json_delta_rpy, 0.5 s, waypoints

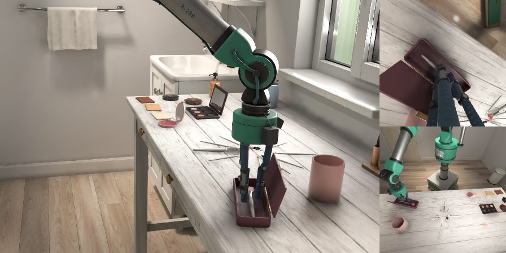R 938 251 35, 0 0 -100, -90 -44 0, 30. Camera 1306 -740 529, -45 84 -30, 87 48 4

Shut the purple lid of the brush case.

{"arm": {"position": {"x": 6.1, "y": 3.9, "z": 92.6}, "rotation": {"roll": 0.1, "pitch": 0.1, "yaw": 0.0}, "grip": 0.58}}
